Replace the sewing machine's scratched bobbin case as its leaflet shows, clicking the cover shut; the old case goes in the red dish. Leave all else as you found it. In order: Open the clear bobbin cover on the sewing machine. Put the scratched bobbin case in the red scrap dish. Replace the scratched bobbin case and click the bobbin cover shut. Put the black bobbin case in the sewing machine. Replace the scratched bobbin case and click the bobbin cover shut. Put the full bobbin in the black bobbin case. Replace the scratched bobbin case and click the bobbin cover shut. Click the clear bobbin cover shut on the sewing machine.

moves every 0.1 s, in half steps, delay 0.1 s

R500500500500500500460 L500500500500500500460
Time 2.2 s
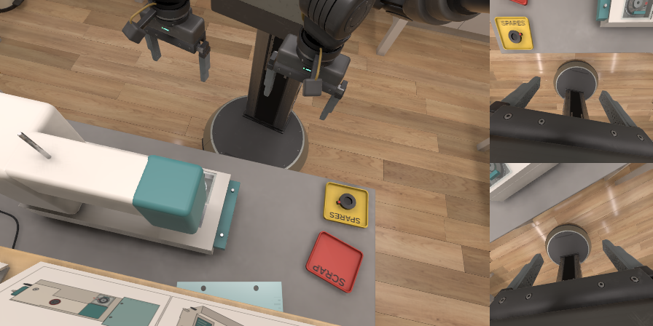C565 R476620362500600500410500543110e420536383 L536612335500600500410500543110e591531308

R504502490500510500460e508496497 L504506490497492500460e503496503
R510508471500524500460e521488492 L508518473493482499460e506490505
R513510455500534500460e533478487 L512528457489472501460e506488508
R514512448500540500460e537478485 L516532450487466499462e503486508
R513512447500542500460e534490480 L517534448486464501500e500488508
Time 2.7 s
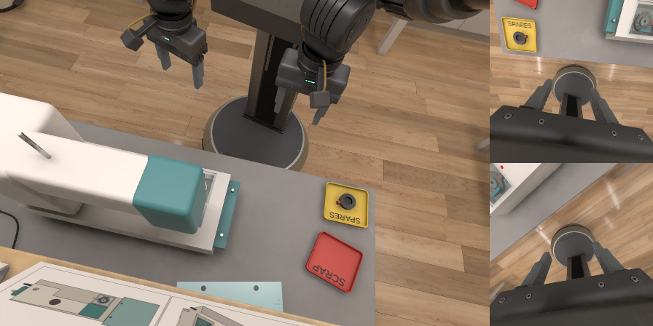C565 R478622355500600500420500560063e425533381 L538617328501600494404503527054e592529309

R513514447500542500460 L514534448484464499500e495488509
R511512448499542499474 L514532448484464499500e492496503
R514512448497542500500 L514532448486464501500e491508495
R514512448499542501500 L515532447486464501500
R517514448500540500500 L517534448486464501500
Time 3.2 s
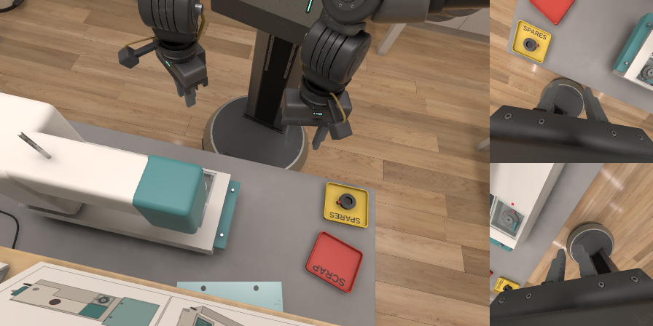C565 R481625342500600500447500585022e432535374 L542625315505598483400504496045e590529309

R514514448500540500500 L517534448484464499500e484516491
R511512448500542500500 L517532448484464499500e480506498
R513512450499542501500 L516532450486466498500e477504498
R514512448497542500500 L516532450487464499500e480514493
R514514448497540500500 L516530452487468499500
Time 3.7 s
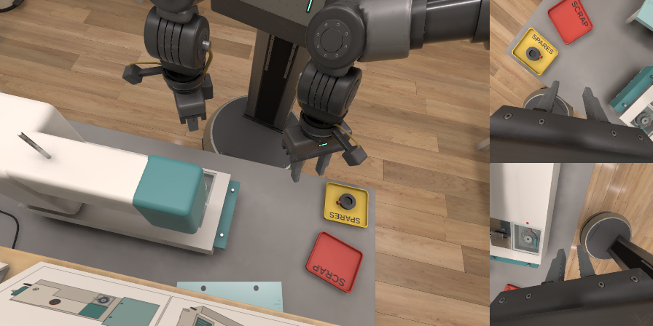C565 R485628329500600500480500598022e440540367 L546633302512596474406503465045e586533307

R514514448500540500500e537508480 L513526458487472499500
R513514450500542500500e543502482 L508518473490480499500
R510514453497542500500 L505508488
R509522454497536500500
R504530453500526500500
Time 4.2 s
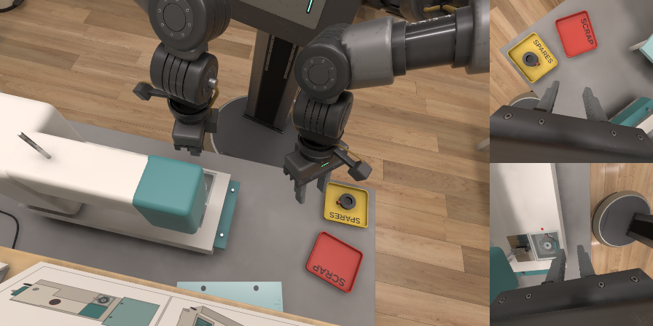C565 R488632317500600500514500599022e449544362 L548637296517594470412500452045e583536306

R502536453500516500500
R499538459
R499528475
R498512490 L499498501
R499502499
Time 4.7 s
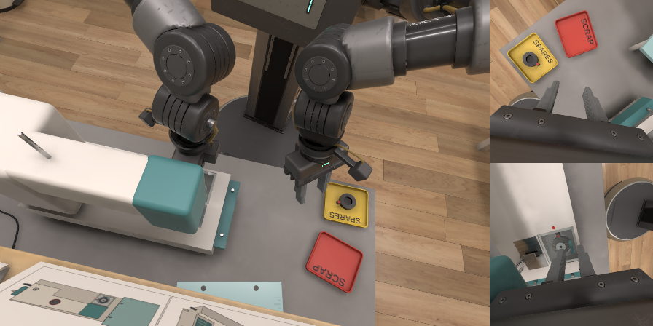C565 R488639308500600500521500598022e454550357 L548637296517594470412500452045e583536306

R500500500
hold
R500504500
R501514501500498500500
R502526504
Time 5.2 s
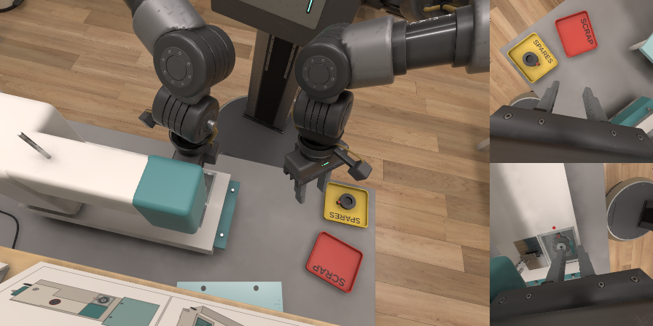C565 R488641309500600500521500598022e454551357 L548637296517594470412500452045e583536306

R500528503
R500522500
hold
hold
R499500501500500500478
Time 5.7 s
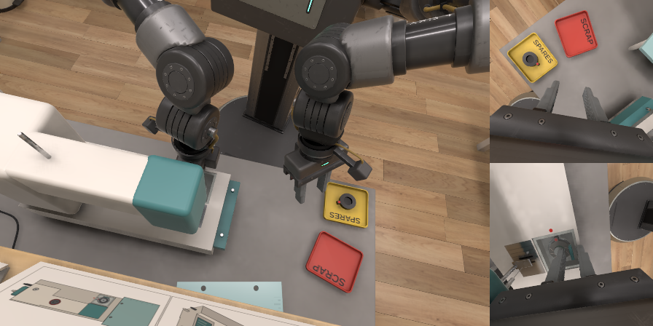C565 R488645309500600500520500598022e454554356 L548637296517594470412500452045e583536306

R499500501
hold
hold
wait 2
R500488500
R497474503
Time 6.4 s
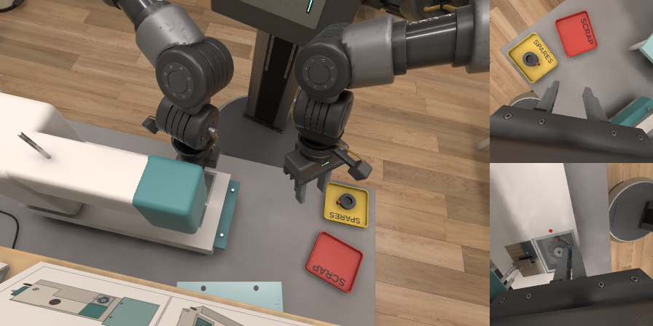C565 R488645309500600500520500598005e454554356 L548637296517594470412500452045e583536306

R482462511
R462464525 L496500502
R434472540 L476500503
R414484552 L451500507
R401490559 L420500512
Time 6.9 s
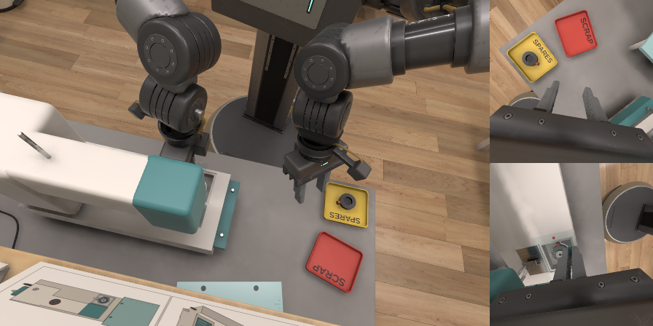C565 R479638314500600500520500598005e441547363 L546637297517594470412500452045e579536306

R400492561 L400498515
R403492561 L389498516
R401490559 L389500516
R401490559 L389500516e403512537
R401490559 L389500516e406512542
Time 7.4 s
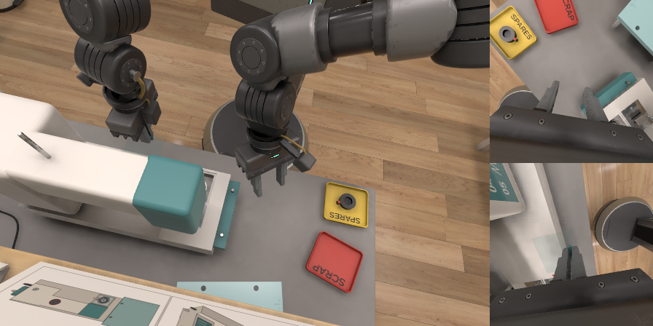C565 R452635330500600500520500598005e419545378 L518637300517594470412501452045e556539312

R403490561 L388500515e408516546
R404490559 L389504510499498501500
R407492556e446492575 L396508506
R412492553 L405514501
R429492544 L433520499
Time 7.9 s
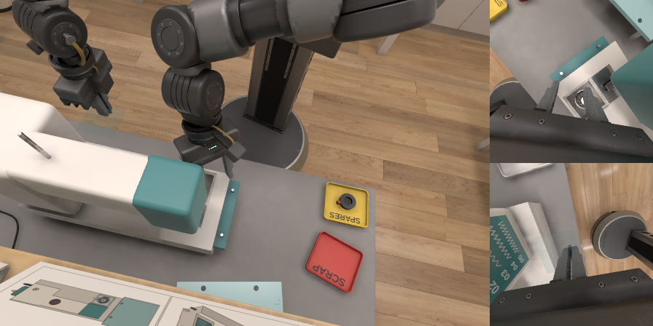C565 R428633344500600500520500598005e404543397 L492639303517594470413501451045e534545324

R451494531 L464524498
R475496516 L489520498
R493498505
hold
hold
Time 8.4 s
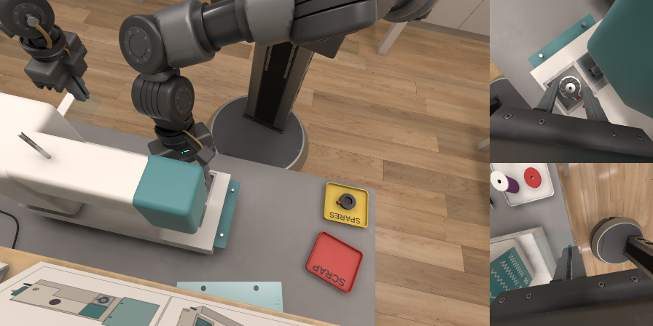C565 R422632348500600500520500598005e400543402 L487642302517594470413500451045e530549326

hold
L500516500
L501532499501502501500
L501538499
L501526499
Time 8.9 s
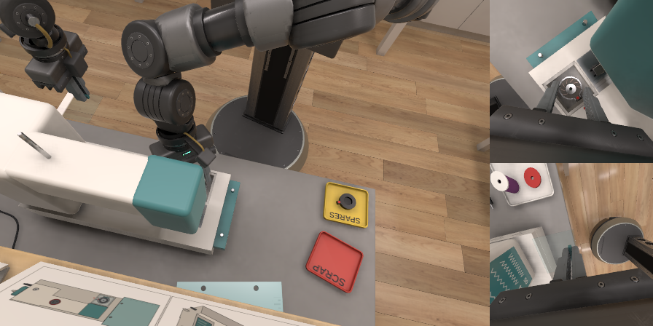C565 R422632349500600500520500598005e400543402 L487646302516594470413500452045e529552325

L501514501
hold
hold
L500500500500500500460
L500500500500500500460
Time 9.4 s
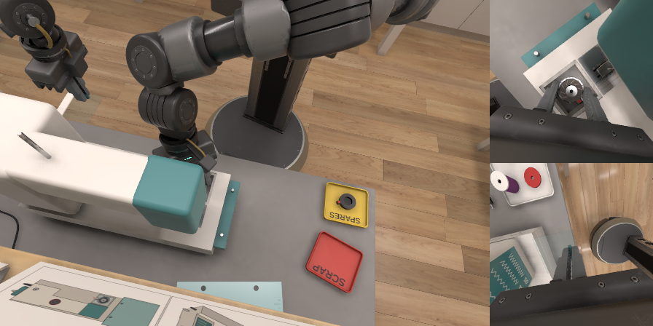C565 R422632348500600500520500598005e400543402 L487649302516594470412500452045e529554325

L500500500500500500460
L500502500500500500490
L500500500500500500490
L500500500500500500490
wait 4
L500476500
L504452501
L528442501
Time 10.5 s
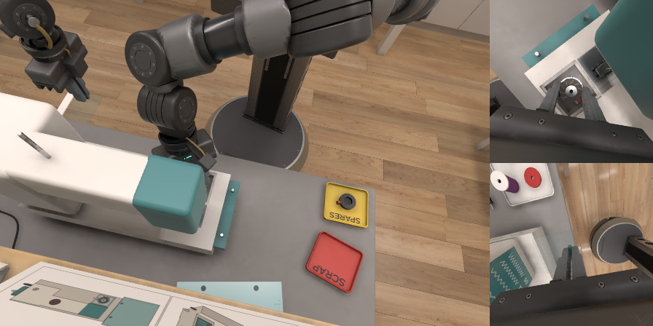C565 R422633348500600500520500598005e400543402 L487644302516594470412500452040e530551325

L560452502
L592472493
L611490484
L616506467
L612514453501498499500
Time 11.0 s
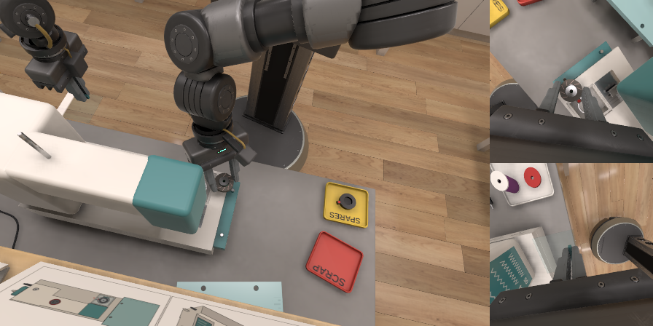C565 R422632348500600500520500598005e400543402 L511639298516594470412499452040e549542315

L609520442
L604522438e592504457
L606522436e593504462
L606520436
L606522436
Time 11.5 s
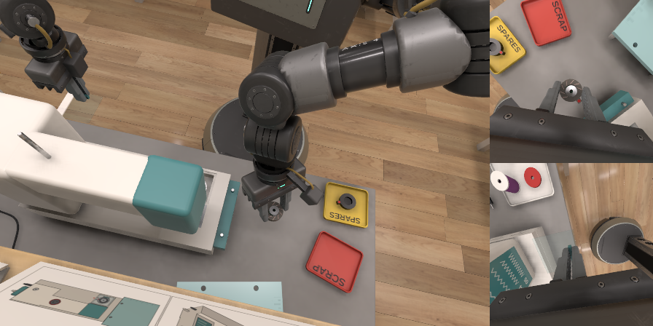C565 R422632348500600500520500598005e400543402 L534643284516594470413500451040e572543304

L603524436
L601524438e602536473
L599526438e601540477
L589534445
L573540455e567542488
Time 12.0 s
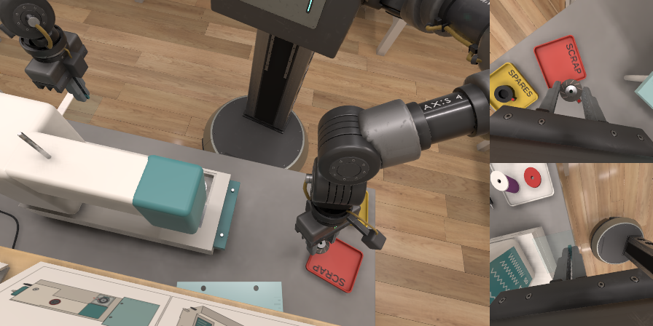C565 R422632348500600500520500598005e400543402 L559650269517594471413500451040e596551298

L553538467e553548489
L540534477
L522520487
hold
L500498500
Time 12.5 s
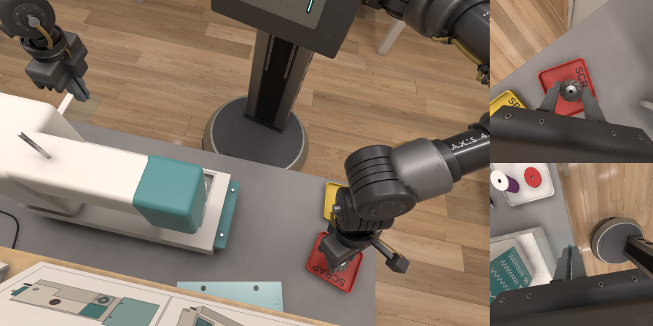C565 R422632348500600500520500598005e400543402 L568657264517594470413500451040e604558297

hold
hold
L491512508
L484522515499498499500
L484528515
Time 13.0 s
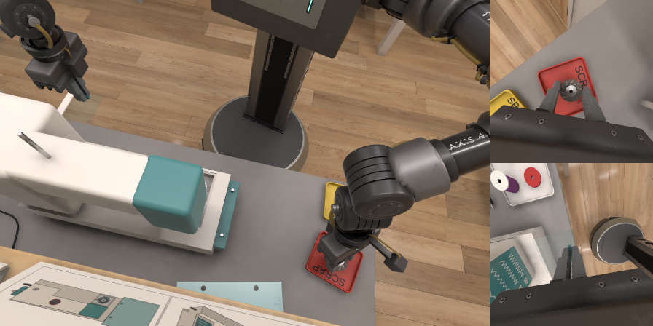C565 R422632348500600500520500598005e400543402 L566659265517594470413500451040e602559296

L493522507
L499514501
L503506500499500501510
hold
L501502501500500500500
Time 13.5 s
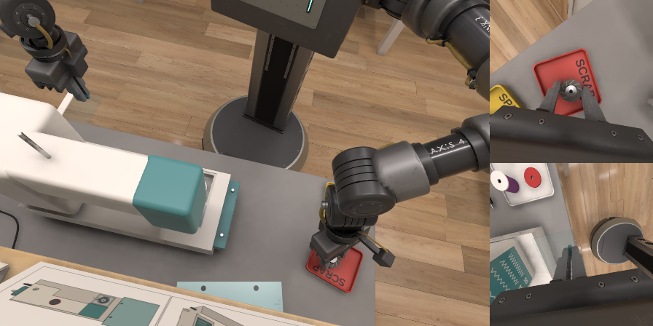C565 R422632348500600500520500598005e400543402 L565662266517594469413500450050e601561296

L500500500
hold
hold
hold
L500474503
L505452510500498500500
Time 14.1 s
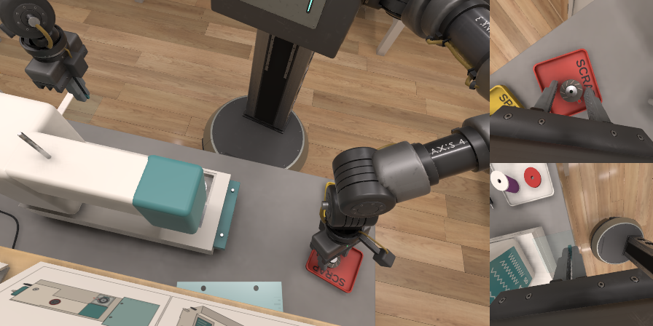C565 R422632348500600500520500598005e400543402 L565661266517594470413500451050e601560296

L518448540500488500500
L534464576500478500500
L547484601501470501500
L551496608501468501500e520486507
L551502608503466500500e509488505
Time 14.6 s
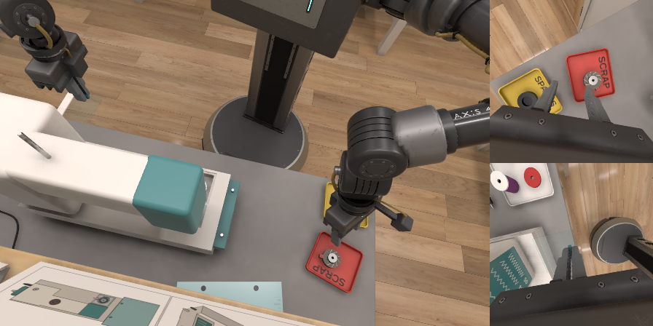C565 R422632348500600500520500598005e400543402 L573653284521594473423499436050e607554298

L547506601501468499500e495486503
L535518577501476499500e480490501
L521528546501488499500e479502497
L508524521
hold
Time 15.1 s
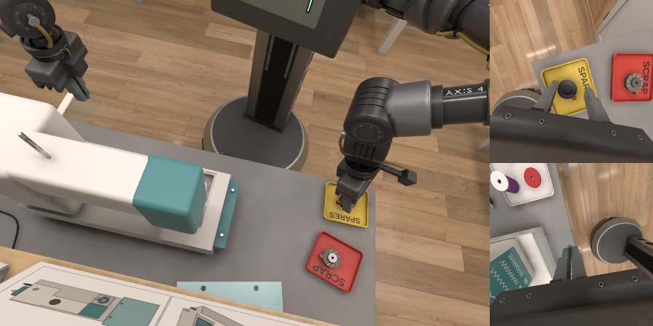C565 R422633348500600500520500598005e400543402 L581657300526594477435500424050e604553298

hold
hold
L500512503500498500500
L500522506500496500500
L502526504
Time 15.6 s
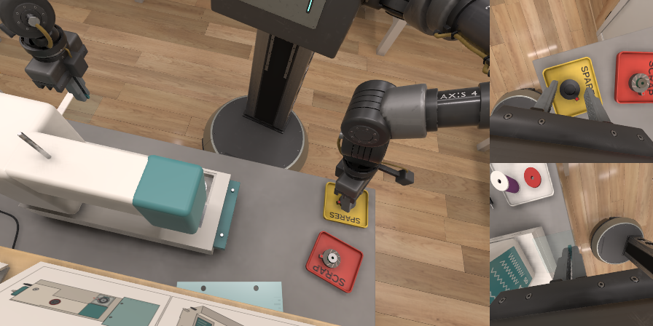C565 R422632348500600500520500598005e400543402 L581660301526594478436500424050e604555298

L500520500
L500512500
hold
hold
L500500500500500500460
L500500500500500500460
L500500500500500500460
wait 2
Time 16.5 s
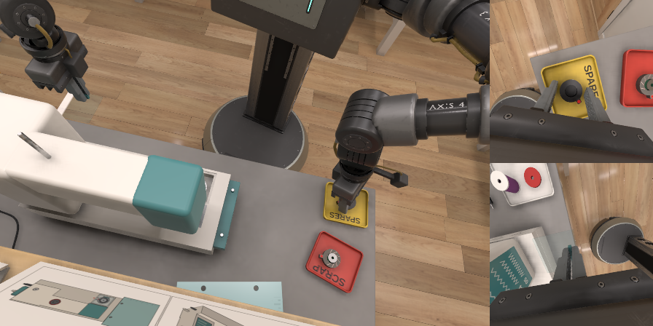C565 R422632348500600500520500598005e400543402 L581662301527594478436500423050e603558297

hold
L501498501500500500460
hold
hold
L500500500
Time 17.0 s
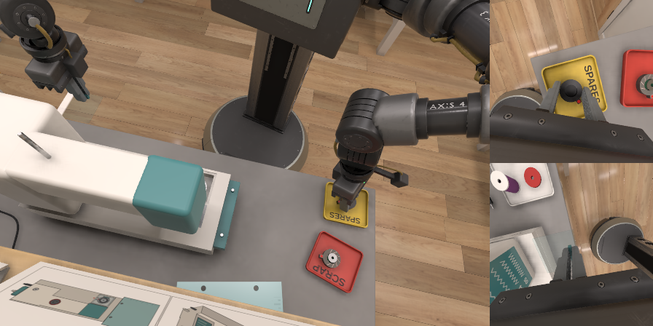C565 R422632348500600500520500598005e400543402 L581662301527594478436500423040e603557297

hold
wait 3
L499474501
L494448500
L470432500499504501500
L442434502499508499500e453440517
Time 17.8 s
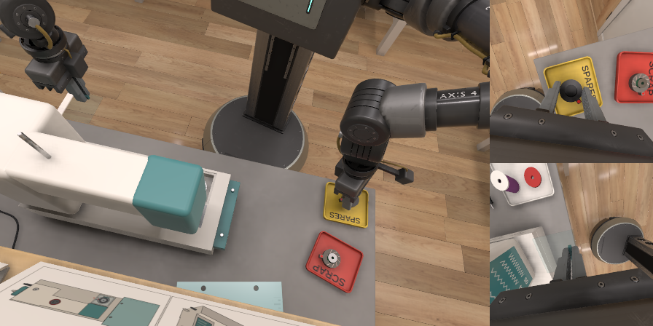C565 R422632348500600500520500598005e400543402 L579654301526594478435499424040e603551299

L411450504497512497500e412450515
L390468503497514497500e390466515
L381478504497516497500
L380480502497516497500e384472528
L383480505497516497500e387464539
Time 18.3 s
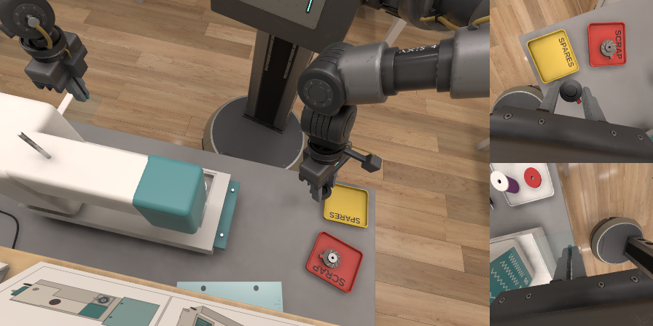C565 R422633348500600500520500598005e400543402 L553645301525593472427500432040e578542303

L381478504497516497500e392472543
L380478505499516499500e403486542
L380478502499516499500
L380480502496518499500
L381480504496518499500
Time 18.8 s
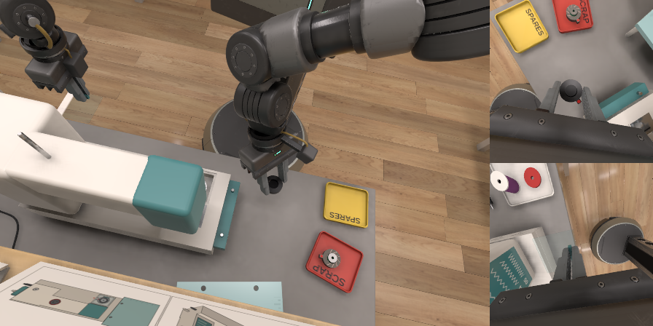C565 R422633348500600500520500598005e400543402 L524640302523592467418500443040e553538314

L381482504496516499500
L380486502497514497500
L382496499
L389506498
L413520498
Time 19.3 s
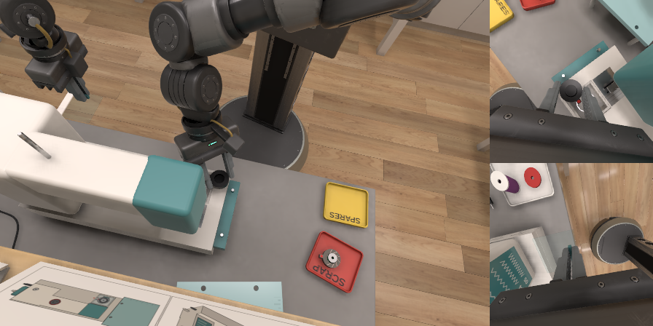C565 R422632348500600500520500598005e400543402 L495638302522591464413501450040e532544327

L440530498
L472540499
L491540498
L501526499
L503510500
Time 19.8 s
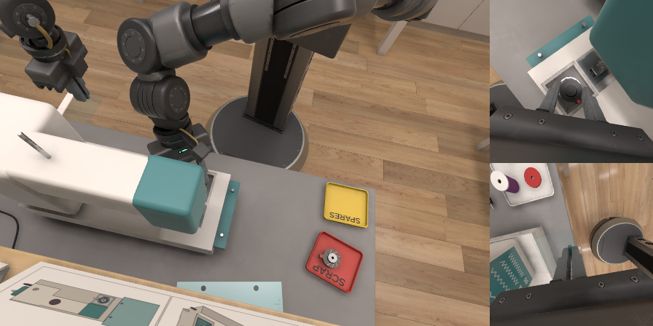C565 R422632348500600500520500598005e400543402 L487646302521591464413501450040e524552331

hold
hold
hold
L501506499
L500510500
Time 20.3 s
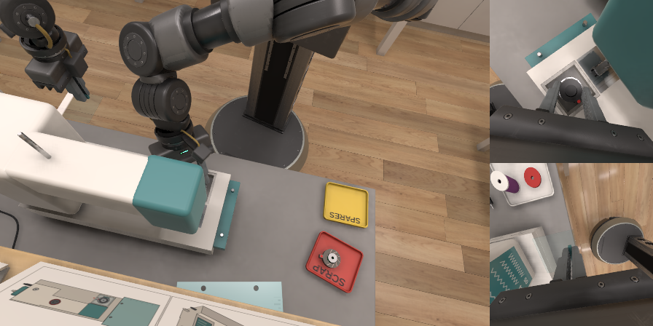C565 R422632348500600500520500598005e400543402 L487646302521591464413500450040e525552331

hold
L497504503500500503500
L499502501507500507500
L501502501516500509500
L500504500515500508500
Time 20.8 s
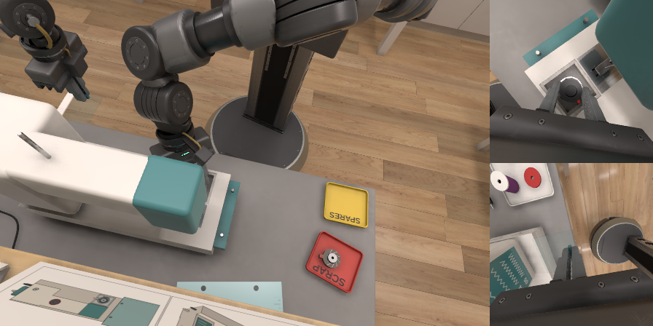C565 R422632348500600500520500598005e400543402 L487648302518593468413500450040e527552328

L501506499
L500504500
hold
hold
hold
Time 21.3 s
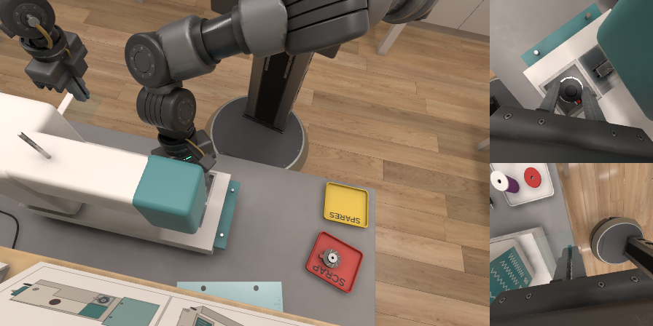C565 R422632348500600500520500598005e400543402 L487648302517594470413500450040e528553326

L500500500500500500510
L500500500500500500505
hold
hold
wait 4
L501476501
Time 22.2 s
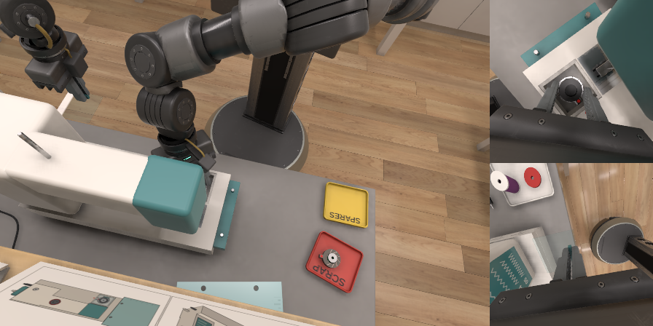C565 R422632348500600500520500598005e400543402 L487649302517594470413500450045e528553326

L504452501500500500483
L527442503
L557454503
L590470495
L610488485
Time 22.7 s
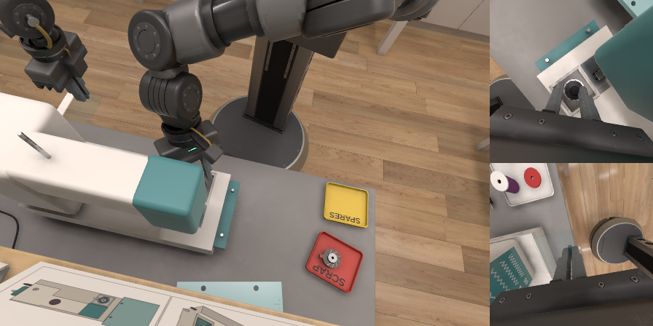C565 R422632349500600500520500598005e400543402 L496638302517594470413499450028e538543322

L614504468
L611512454
L606518445
L604520440
L604522438
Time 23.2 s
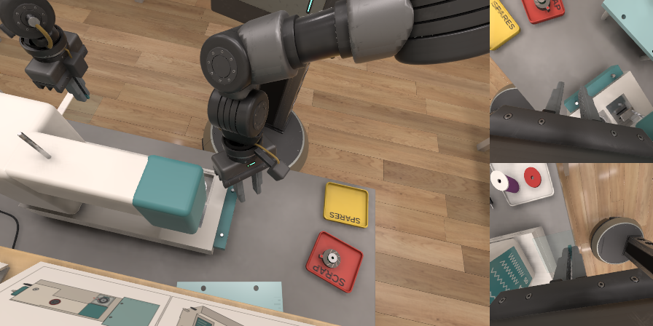C565 R422632348500600500520500598005e400543403 L521640293517594470413500450028e562541309

L601520438
L603520436
L600520439
L600524439e600534472
L596528441500502500500e598540475
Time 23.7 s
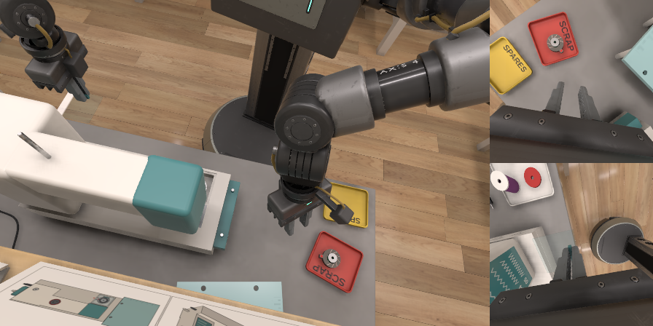C565 R422632348500600500520500598005e400543402 L546646277517594470413500450028e585545301

L586536448e588544480
L571538456e571550483
L552538469e552548487
L537532477
L522520487499500499500
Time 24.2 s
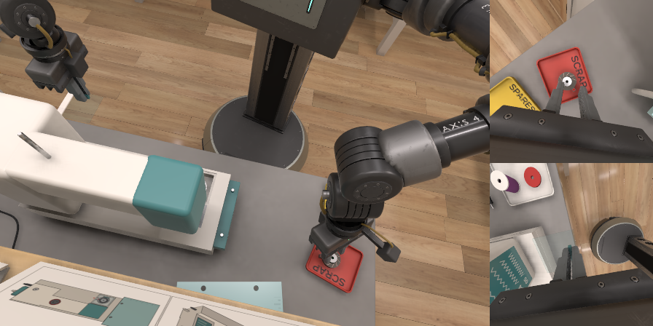C565 R422632348500600500520500598005e400543402 L564654266516594471413500451028e602556297

hold
hold
hold
hold
L499512501
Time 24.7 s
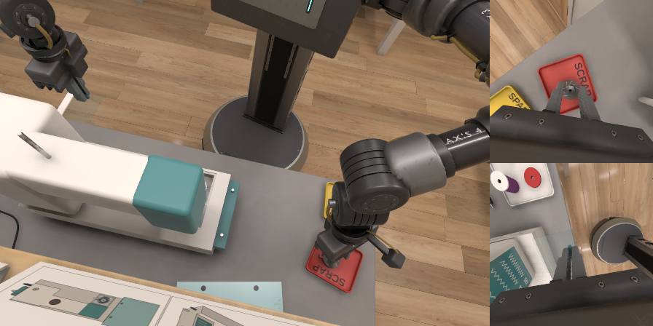C565 R422632348500600500520500598005e400543402 L566656265517594470413500451028e603557297

L499522501
L499524501
L500518500
L500510500
L500504500
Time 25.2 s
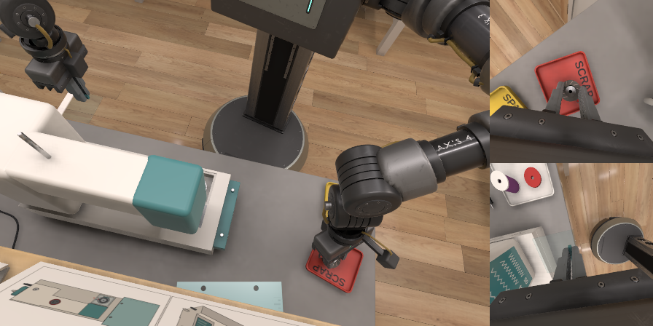C565 R422632348500600500520500598005e400543402 L566660266517594470413500451028e602560296

hold
L500500500500500500472
hold
hold
hold
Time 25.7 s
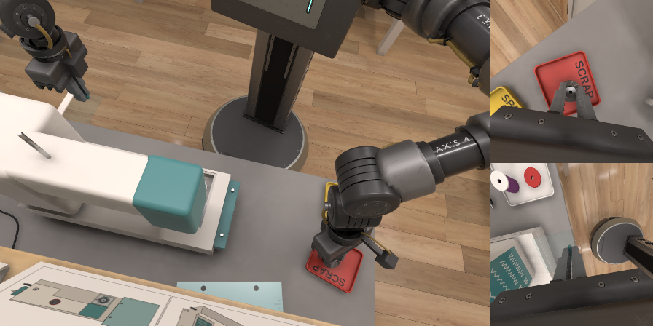C565 R422632348500600500520500598005e400543402 L565661266517594470413500451019e602560296

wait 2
L500474500
L495448503
L471430517
L447436536
L419450548
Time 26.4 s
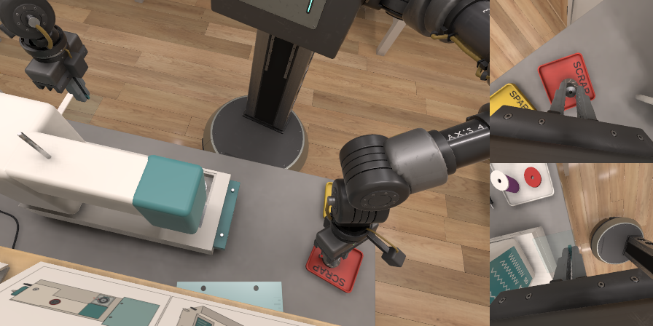C565 R422632348500600500520500598005e400543402 L562651267516594470413500451019e599552298

L405468558
L399480562
L397482564e392470524
L397480564e389460535
L396478565e392466540
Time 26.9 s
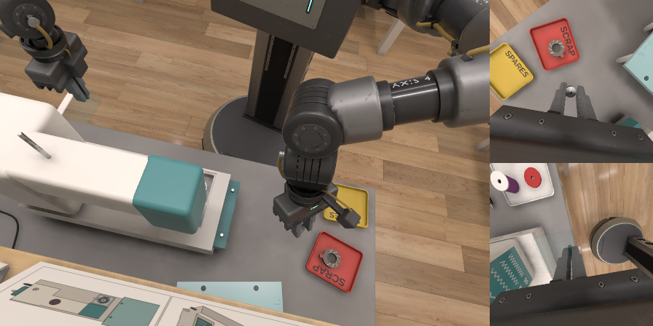C565 R422632348500600500520500598005e400543402 L536643283517594470413500451019e575545303

L395480567e399480541
L394482564e397476552
L397482558e400476558
L393482557
L388488544
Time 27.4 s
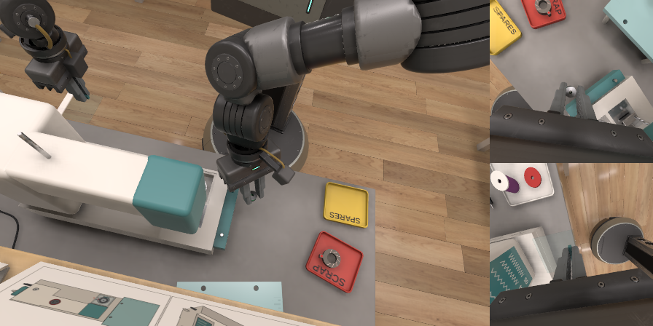C565 R422632348500600500520500598005e400543402 L510638299517594470413500451019e549540315

L387498528
L398510508
L416520498
L449530494
L479536497
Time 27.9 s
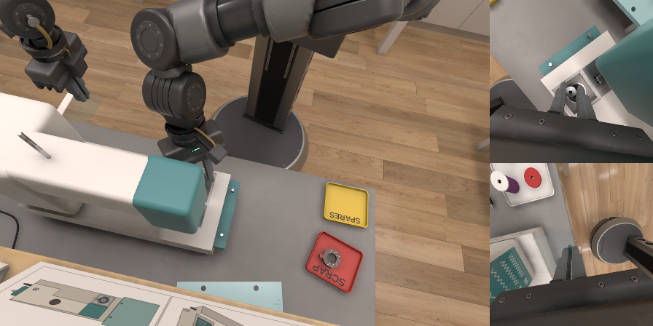C565 R422633348500600500520500598005e400543402 L488640302517594471413501451019e530548326

L497526497
hold
hold
hold
hold
